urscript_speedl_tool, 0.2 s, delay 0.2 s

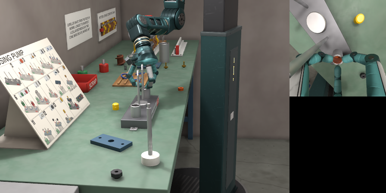R -9 407 1444, 1 100 -1, -35 1 94, 27, tips 0 -22 136, 19 11 136, -18 11 136. Base. Camera 477, -1 29 96, 100 3 0

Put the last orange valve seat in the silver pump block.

speedl(in_tool([-0.059, 0.025, -0.118, -0.01, -0.02, -0.51]), a=5)
rq_move(194)
set_thumb([0.000, -0.005, 0.000])
set_index([0.005, 0.003, 0.000])
set_middle([-0.005, 0.005, 0.000])
set_base([0.000, 0.000, 0.00])
